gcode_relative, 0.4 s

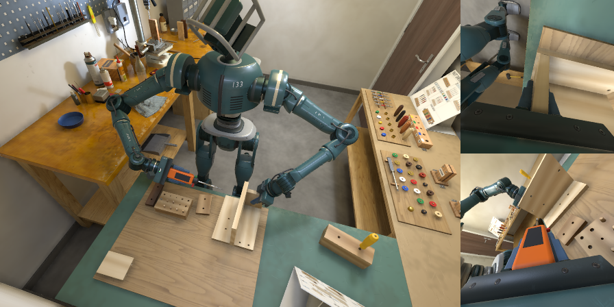R 382 -87 171, -15 92 -35, 73 -13 -67, 42. L 346 227 76, 0 -50 -87, 100 -1 0, 18. Base. Camera 907 216 978, -66 -14 -74, -26 96 5

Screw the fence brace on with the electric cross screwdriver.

T1 G91 G1 X-30.3 Y40.8 Z-53.4 A15.7 B6.2 C-7.6 S31.8
T2 G91 G1 X0.0 Y0.0 Z0.0 A0.0 B0.0 C0.0 S0.4
